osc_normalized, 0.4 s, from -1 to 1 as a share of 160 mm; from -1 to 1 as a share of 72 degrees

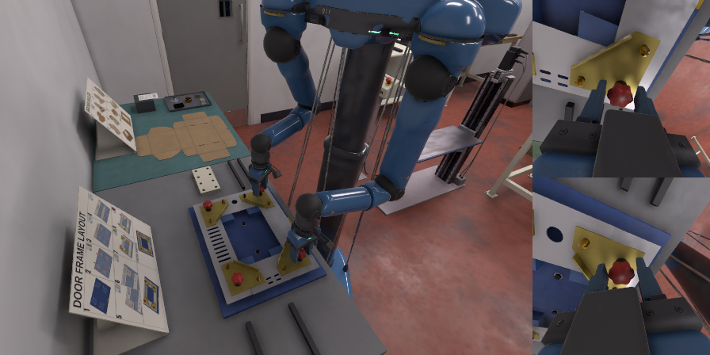R 173 -222 71, 0 0 -100, -100 -4 0, 46. L 345 72 71, 0 1 -100, -93 37 0, 46. Base. Camera 874 281 861, -64 -43 -64, -58 81 3

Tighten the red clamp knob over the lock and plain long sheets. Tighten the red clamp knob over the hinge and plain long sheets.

[0.000, 0.000, -0.002, 0.000, -0.001, 0.703, 0.02, 0.002, 0.000, 0.001, -0.001, -0.004, 0.706, 0.00, 0.000, 0.000, 0.000]
